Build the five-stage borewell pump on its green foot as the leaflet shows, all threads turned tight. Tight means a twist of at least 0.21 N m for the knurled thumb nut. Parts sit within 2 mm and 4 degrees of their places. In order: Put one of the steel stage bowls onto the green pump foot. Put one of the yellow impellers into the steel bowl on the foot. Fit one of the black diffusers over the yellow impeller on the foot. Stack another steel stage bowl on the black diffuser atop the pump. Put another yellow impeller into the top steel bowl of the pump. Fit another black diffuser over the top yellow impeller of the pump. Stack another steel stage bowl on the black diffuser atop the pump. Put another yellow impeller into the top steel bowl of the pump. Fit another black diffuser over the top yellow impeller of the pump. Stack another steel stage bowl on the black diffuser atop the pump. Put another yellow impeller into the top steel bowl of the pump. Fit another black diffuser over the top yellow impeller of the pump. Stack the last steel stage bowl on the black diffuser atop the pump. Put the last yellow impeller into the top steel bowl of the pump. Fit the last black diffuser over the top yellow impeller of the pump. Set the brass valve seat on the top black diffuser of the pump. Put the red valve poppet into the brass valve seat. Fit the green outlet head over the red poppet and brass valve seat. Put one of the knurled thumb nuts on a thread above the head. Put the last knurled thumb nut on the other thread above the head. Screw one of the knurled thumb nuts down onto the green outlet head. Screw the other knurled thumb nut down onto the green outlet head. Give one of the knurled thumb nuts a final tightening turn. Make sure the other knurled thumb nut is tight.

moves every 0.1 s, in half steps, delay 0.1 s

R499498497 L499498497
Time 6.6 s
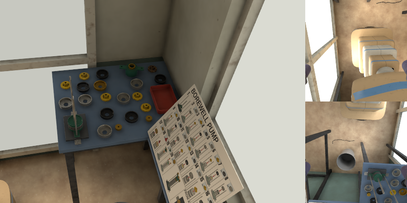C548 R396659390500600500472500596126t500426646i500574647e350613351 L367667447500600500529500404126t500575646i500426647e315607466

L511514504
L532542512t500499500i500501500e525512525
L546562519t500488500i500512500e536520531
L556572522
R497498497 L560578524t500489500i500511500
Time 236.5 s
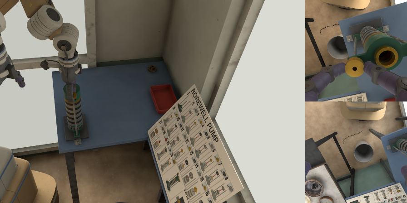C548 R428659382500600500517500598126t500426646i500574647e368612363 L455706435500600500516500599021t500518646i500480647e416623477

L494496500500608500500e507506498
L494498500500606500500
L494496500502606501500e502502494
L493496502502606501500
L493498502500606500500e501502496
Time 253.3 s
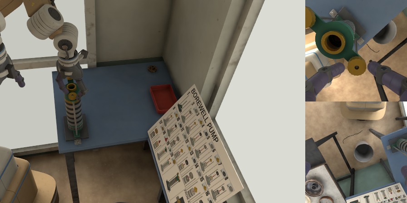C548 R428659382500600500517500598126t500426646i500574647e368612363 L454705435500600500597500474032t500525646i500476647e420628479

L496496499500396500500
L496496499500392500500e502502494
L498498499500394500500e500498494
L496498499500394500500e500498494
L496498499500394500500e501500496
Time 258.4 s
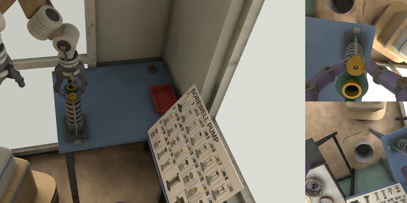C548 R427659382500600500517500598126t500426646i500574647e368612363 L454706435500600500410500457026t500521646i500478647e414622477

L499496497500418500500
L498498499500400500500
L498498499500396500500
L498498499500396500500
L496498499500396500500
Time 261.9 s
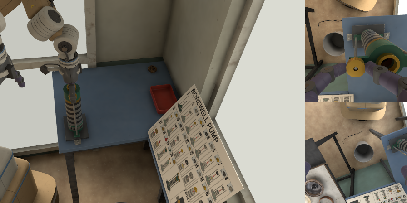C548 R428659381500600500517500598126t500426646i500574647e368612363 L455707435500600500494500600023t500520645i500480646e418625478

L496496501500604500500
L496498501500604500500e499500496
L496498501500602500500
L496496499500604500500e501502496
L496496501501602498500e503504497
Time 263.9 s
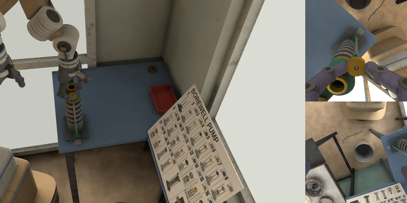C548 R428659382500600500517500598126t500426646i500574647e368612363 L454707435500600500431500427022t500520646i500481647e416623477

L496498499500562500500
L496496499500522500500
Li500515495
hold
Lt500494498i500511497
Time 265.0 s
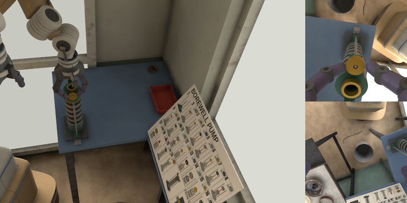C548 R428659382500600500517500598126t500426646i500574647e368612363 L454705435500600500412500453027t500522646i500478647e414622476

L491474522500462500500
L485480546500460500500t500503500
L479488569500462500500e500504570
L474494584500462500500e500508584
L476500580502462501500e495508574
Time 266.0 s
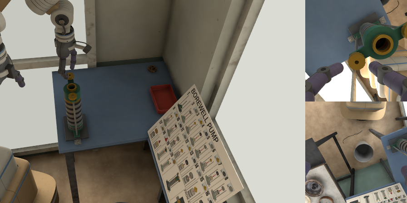C548 R428659381500600500517500598126t500426646i500574647e368612363 L448701458500600500498500400036t500526646i500474647e412624501

L498498499500398500500e502500494
L496498499500396500500
L495496496500398500500e504500495
L497496497500398500500e498496493
L498496499500396500500
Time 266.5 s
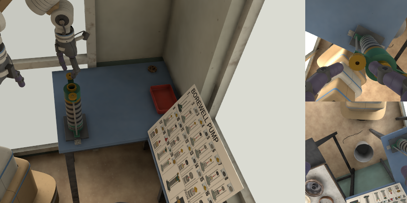C548 R428659382500600500517500598126t500426646i500574647e368612363 L448701458500600500581500442036t500526646i500474647e412624501

L498498499500396500500e505504497
L498498499500398500500e500498494
L497496497500398500500
L497496497500396500500e503500497
L496498499500396500500e499496496
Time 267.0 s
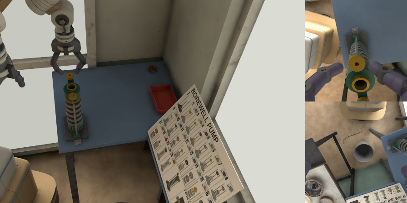C548 R428659382500600500517500598126t500426646i500574647e368612363 L448701458500600500593500536036t500526646i500474647e413624501

L496498499500396500500
L496498499500396500500e505504497
L499498497500398500500e500498494
L499496497500398500500
L496496499500394500500e501500496
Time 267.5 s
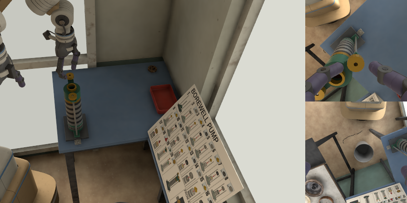C548 R428659382500600500517500598126t500426646i500574647e368612363 L448701458500600500522500598036t500526646i500474647e413624501

L496498499500396500500
L496498499500398500500e506504500
L499498497500396500500e499498496
L498496499500396500500
L497496497500404500500e504504501
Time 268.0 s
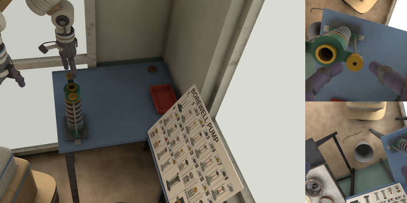C548 R428659382500600500517500598126t500426646i500574647e368612363 L448702458500600500438499579036t500526646i500474647e413624500

L496498499500440500500
L496498499501480498500
hold
L498496499500500500500
hold
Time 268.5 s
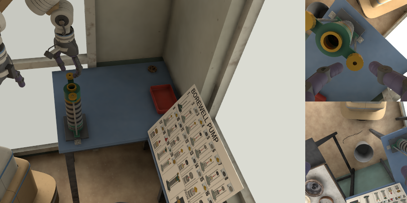C548 R428659382500600500517500598126t500426646i500574647e368612363 L448702458500600500414500551036t500526646i500474647e413625501

hold
L497510497i500502499
L499522497t500497499i500507498
L498518499t500496500i500505500
L498508499
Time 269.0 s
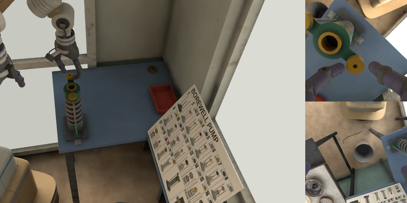C548 R428659382500600500517500598126t500426646i500574647e368612363 L448705458500600500414500551029t500524645i500478646e415626501

L496502499t500497501i500498501
L496498499500508500500t500496500
L496498499500546500500t500496500
L496498499500586500500t500495500
L496496499500604500500t500498500i500505499e490488492
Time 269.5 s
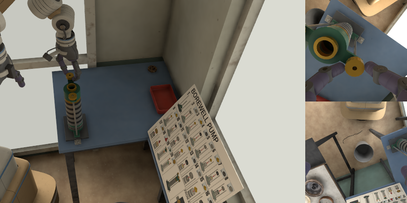C548 R428659382500600500517500598126t500426646i500574647e368612363 L448706459500600500436500577026t500519646i500476647e414626502

L499496497500606500500t500495498i500512497
L499496497500606500500t500490495i500519493
L497496497500606500500t500488495i500520493e503500499
L496496499500608500500t500487495
L496496499500608500500
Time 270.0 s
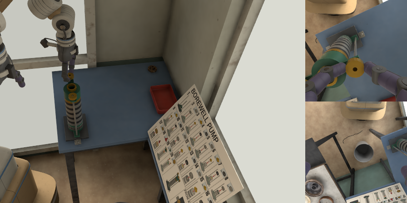C548 R428659382500600500517500598126t500426646i500574647e368612363 L448706459499600500532500595022t500518645i500479646e413624501

L496496499501608498500e501502498
L494496498501608498500
L494496498500608500500
L494496498502608501500e505502497
L494496500502608501500
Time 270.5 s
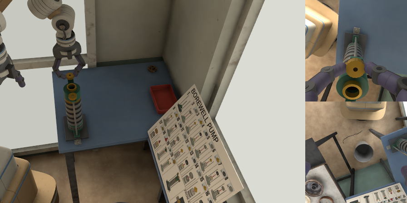C548 R428659382500600500517500598126t500426646i500574647e368612363 L448706458500600500597500522022t500519646i500480646e413624501

L496496501500606500500e504504499
L496496501500608500500
L496496501500606500500
L494496500502606501500e503502497
L494496500502606501500
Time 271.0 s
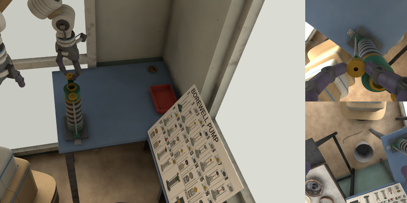C548 R428659382500600500517500598126t500426646i500574647e368612363 L448706458500600500570500429022t500519646i500481646e413624500

L496496501500608500500
L495496503500608500500e504502499
L495496503500608500500
L496496501500606500500e505502497
L496496501502608501500
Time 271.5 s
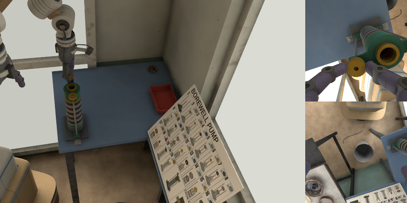C548 R428659382500600500517500598126t500426646i500574647e368612363 L448706458500600500476500403022t500519646i500481646e413624501

L495496503502606501500
L496496501500608500500
L497496501500598500500
L497496503500564500500
hold
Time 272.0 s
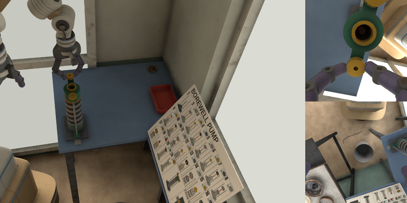C548 R427659382500600500517500598126t500426646i500574647e368612363 L448706458500600500410500457022t500519646i500481646e411622500

L497496501
hold
Lt500489496i500512496
L497492501t500496499i500504499
L497490501t500501500i500499500
Lt500503500i500497500
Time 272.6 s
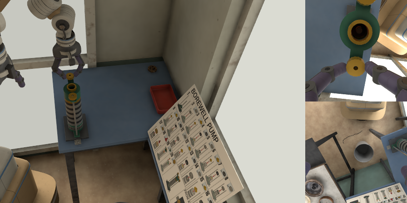C548 R428659382500600500517500598126t500426646i500574647e368612363 L448705458499600500409499458024t500520646i500480647e411622499

L496494501501492498500t500503500i500496500
L496496499501454498500
L499496497500412500500t500502500i500499500
L499498497500394500500
L496498499500390500500
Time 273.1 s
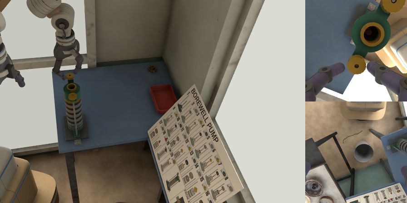C548 R428659382500600500517500598126t500426646i500574647e368612363 L448705459500600500445500416031t500524646i500476647e412624501

L496498499500392500500i500499500
L499496497500390500500
L497496497500388500500e508508496
L496498499500390500500e498498493
L496498499500392500500
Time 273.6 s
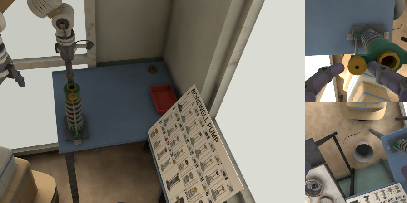C548 R428659382500600500517500598126t500426646i500574647e368612363 L448705458500600500544500410032t500524646i500475647e414626502

L496496499500390500500e505502497
L498498499500392500500e500496494
L499498497502390501500
L497496497500390500500e504500495
L496496499500392500500e499498497
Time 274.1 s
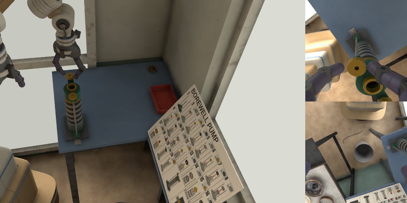C548 R428659382500600500517500598126t500426646i500574647e368612363 L448705458500600500600500493032t500524646i500475647e414626501

L496496501500390500500
L498498499500392500500e503502497
L499498497500390500500e500498494
L497496497500390500500
L497496497500390500500e501500496
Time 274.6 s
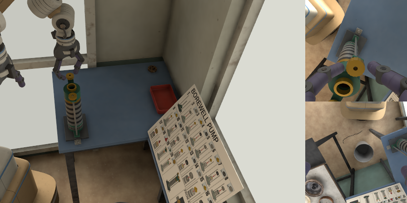C548 R428659382500600500517500598126t500426646i500574647e368612363 L448705458500600500556500583032t500524646i500475647e415627502

L498498499500392500500
L496498499500390500500e505504497
L496498499500390500500e499496496
L496496499500392500500
L498496499500390500500e504504499
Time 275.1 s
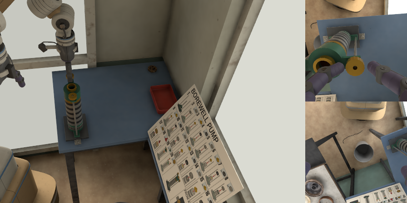C548 R428659382500600500517500598126t500426646i500574647e368612363 L448705458500600500457500590032t500524646i500475647e415626502

L498498499500392500500e497498495
L497498497500400500500t500494500i500506500
L496500499500436500500
L498504499t500494500i500506500
Li500501500
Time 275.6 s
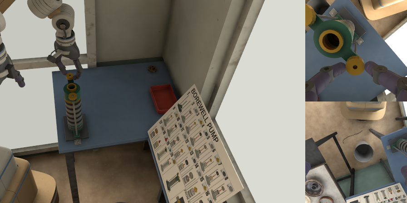C548 R428659382500600500517500598126t500426646i500574647e368612363 L448705458500600500409500542024t500519647i500479647e415627502

L496500499500508500500t500495498i500508497
L496500499500546500500t500490496i500516494e496492494
L499500497501586498500t500487494i500522491
L497498497501602498500i500521492
L496498499500606500500t500487495
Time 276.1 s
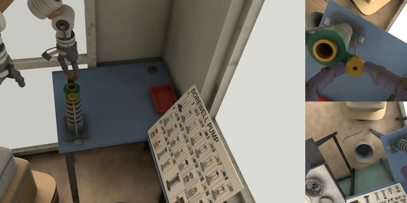C548 R428659382500600500517500598126t500426646i500574647e368612363 L448706458500600500436500576021t500518646i500480646e414626501

L496496499500606500500
L496496499500606500500
L494498498502606501500
L494498498502608501500e504502495
L494496498500608500500
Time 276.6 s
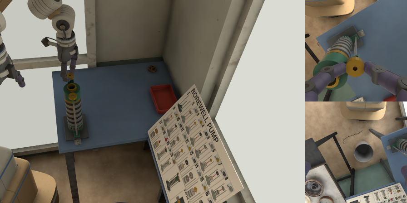C548 R428659382500600500517500598126t500426646i500574647e368612363 L449706458500600500540500591021t500518646i500480646e413624500

L494496500500606500500
L494498500500608500500e507504498
L494498500502606501500
L496498501502606501500
L496496501500610500500e504506499
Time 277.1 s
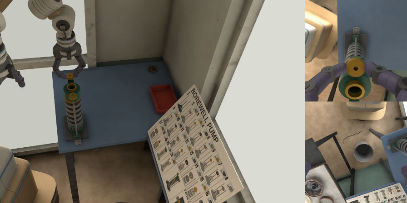C548 R428659382500600500517500598126t500426646i500574647e368612363 L449706458500600500599500514021t500519646i500481646e412624500

L495496503500608500500
L495498503500606500500
L495498503501608498500i500518493e505502497
L495498503501608498500
L497498503502608501500e505502497
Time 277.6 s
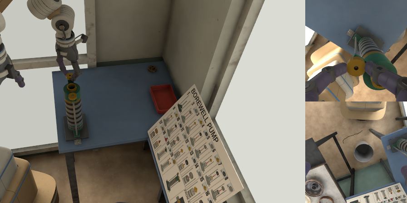C548 R427659381500600500517500598126t500426646i500574647e368612363 L448706458500600500572500430021t500519646i500481646e413624501

L497496501502608501500
L497496501500608500500
L497498501500606500500e506506500
L497498501500608500500
L497496501500606500500
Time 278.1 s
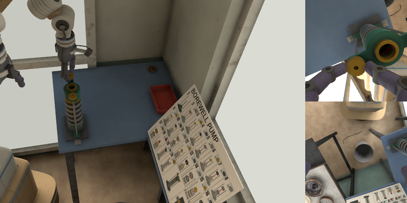C548 R428659382500600500517500598126t500426646i500574647e368612363 L448706458499600500468500405021t500519646i500481646e413625501

L497496501501606498500e503502497
L498496499501600498500
L498496499500562500500
hold
hold
